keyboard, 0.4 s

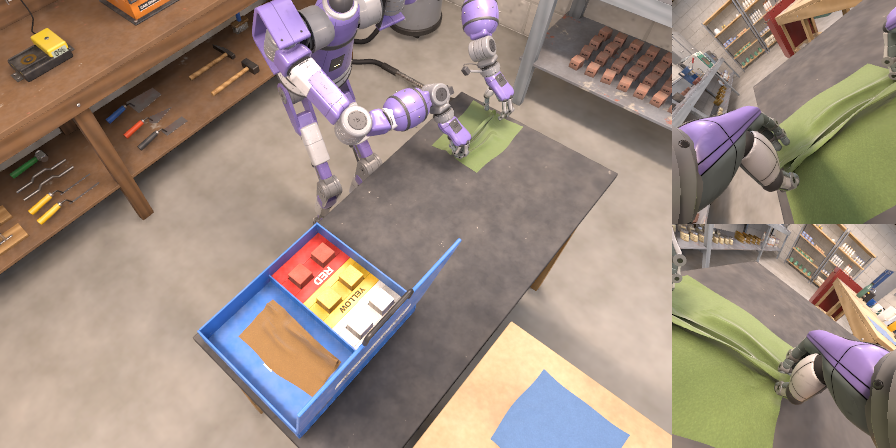R 328 1284 1120, 0 100 0, 71 -1 -70, 1, tips 16 40 123, 23 55 125, 6 56 124, -10 43 56. L 477 1267 1281, 0 100 -1, -71 1 71, 45, tips 15 -17 125, 24 -77 125, 6 -77 125, -10 -40 66. Base. Camera 1300, -5 83 55, 100 6 0

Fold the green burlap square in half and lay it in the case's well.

R> x1 L> a4 f15 s2 x5 thumb 0 1 0 index 0 1 0 middle 0 1 0
